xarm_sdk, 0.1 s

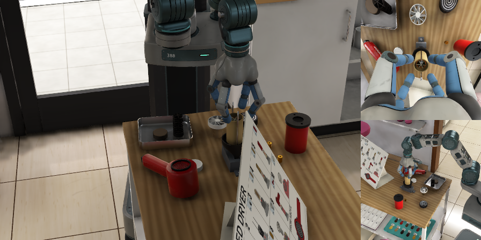R 635 159 164, 0 0 -100, 54 84 0, 56, tips 0 -37 157, 37 0 157, 0 38 158, -37 0 158. Base. Camera 1844 56 901, -84 -2 -53, -1 100 -3
arm.set_servo_cartesian([635.3, 159.3, 163.5, 179.9, 0.0, 147.2])
arm.set_gripper_position(296)
arm.move_thumb(0.0, -37.3, 157.5)
arm.move_index(37.1, 0.0, 157.3)
arm.move_middle(0.0, 37.6, 157.6)
arm.move_ring(-37.4, 0.0, 157.6)
base.move(0.0, 0.0, 0.0)

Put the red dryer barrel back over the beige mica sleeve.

arm.set_servo_cartesian([632.1, 166.3, 198.4, 180.0, -0.1, 147.3])
arm.set_gripper_position(410)
arm.move_thumb(0.0, -50.3, 157.5)
arm.move_index(50.1, 0.0, 157.3)
arm.move_middle(0.0, 50.6, 157.6)
arm.move_ring(-50.4, 0.0, 157.6)
